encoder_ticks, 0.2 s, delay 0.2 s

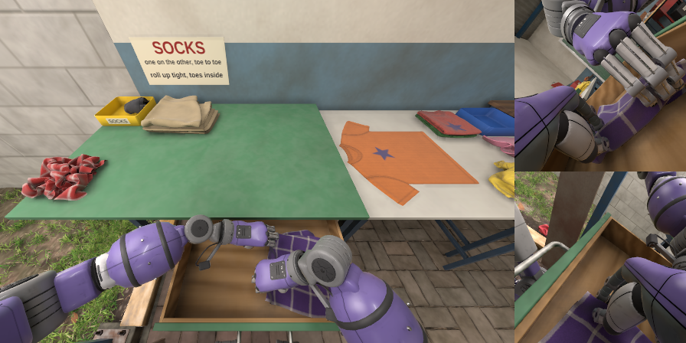R joints 16 21 -26 129 43 -85 -52, 252 -35 738, 0 -1 -100, -1 100 -1, 0, tips 16 47 121, 21 61 125, 4 58 124, -13 55 122. L joints 52 40 -65 101 102 -30 -84, 367 -34 738, 17 -49 -86, 9 87 -48, 0, tips 17 -46 122, 21 -61 126, 3 -59 125, -13 -54 122. Torso joints 407. Base. Head 0 48. Camera 173 0 1285, 67 0 -74, 0 -100 0
2227,2292,1747,3516,2532,1077,1462,0,16,47,121,21,61,125,4,58,124,-13,55,122,2644,2498,1309,3203,3213,1711,1087,0,17,-46,122,21,-61,126,3,-59,125,-13,-54,122,407,0,0,2048,2047,2594

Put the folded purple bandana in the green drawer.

2240,2269,1707,3497,2476,1075,1476,0,18,64,113,20,45,119,4,52,121,-13,55,122,2609,2502,1344,3178,3269,1684,1004,0,17,-55,118,21,-48,121,4,-53,123,-13,-54,122,407,0,0,2048,2047,2592
